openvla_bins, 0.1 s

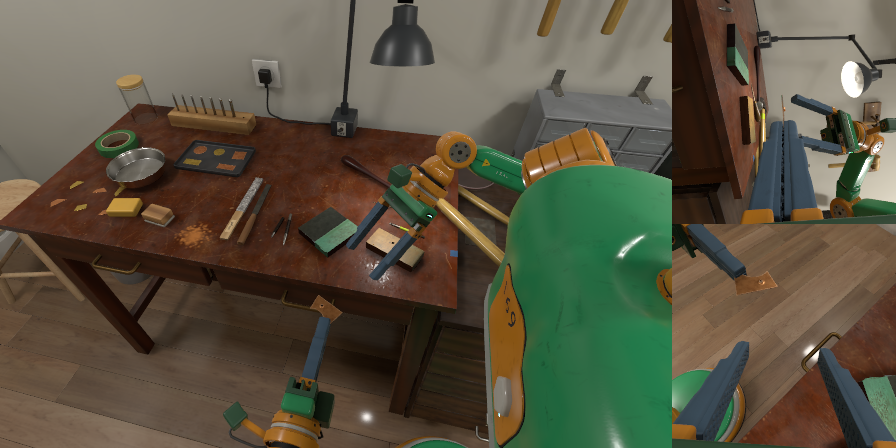R 50 58 641, -59 75 30, -49 -62 61, 66. L -19 160 577, 22 -70 68, -1 -70 -72, 0. Camera 644, -2 -69 -73

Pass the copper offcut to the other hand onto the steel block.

122 133 121 128 117 118 209 128 128 128 128 128 128 1
